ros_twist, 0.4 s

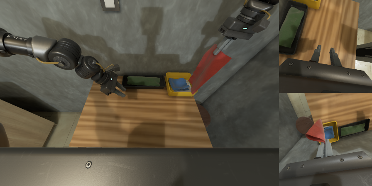R 530 -361 352, 0 15 -99, 1 99 15, 3. L 426 90 175, -1 -58 -82, -100 2 0, 30. Base. Head 0 55. Camera 122 0 603, 57 0 -82, 0 -100 0

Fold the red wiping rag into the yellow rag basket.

right_twist: {linear: {x: 0.092, y: -0.030, z: -0.006}, angular: {x: 0.03, y: 0.01, z: 0.00}}
right_gripper: {position: 0.000}
left_twist: {linear: {x: 0.000, y: 0.000, z: 0.000}, angular: {x: 0.00, y: 0.00, z: 0.00}}
left_gripper: {position: 0.030}
cmd_vel: {linear: {x: 0.000, y: 0.000}, angular: {z: 0.000}}
head: {pan: 0.00, tilt: 0.00}
